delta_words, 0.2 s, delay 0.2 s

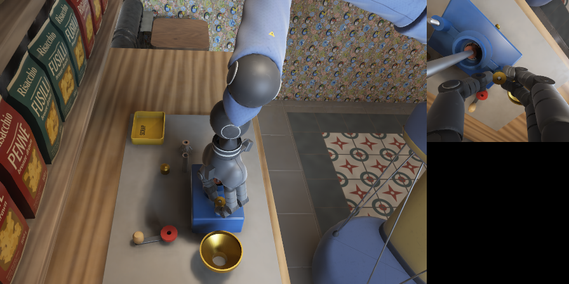R 63 711 491, 0 100 -1, 67 -1 -74, 15, tips 0 -20 175, 15 18 177, -15 17 177. Camera 843, 5 72 69, 100 -7 0

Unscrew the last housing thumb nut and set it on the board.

R up 2 near 2 ccw 47 close 15t500524489i500482493m500482493
